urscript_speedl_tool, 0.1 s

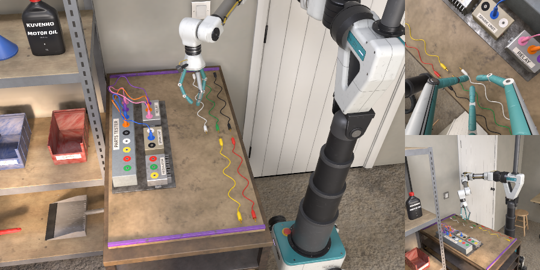R -7 1096 1315, 6 98 -18, -36 19 91, 23, tips 0 -18 199, 15 9 199, -15 8 200. Base. Camera 1229, 1 70 72, 100 -2 0

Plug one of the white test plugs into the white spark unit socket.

speedl(in_tool([-0.063, 0.015, 0.152, 0.11, 0.10, 0.45]), a=5)
rq_move(254)
set_thumb([0.000, 0.000, 0.000])
set_index([0.011, 0.007, 0.013])
set_middle([-0.013, 0.012, 0.008])
set_base([0.000, 0.000, 0.00])
